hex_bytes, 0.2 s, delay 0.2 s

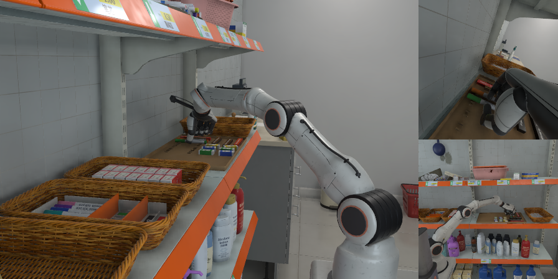R -75 343 1717, -25 93 26, 20 -21 96, 3, tips 24 49 155, 25 84 157, 9 62 105, -14 57 94, -30 56 85. Base. Camera 357, 0 19 98, 100 -1 0

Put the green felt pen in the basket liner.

7F87F480E800800800FB3800800800800800800800800800800800800800800800800800800
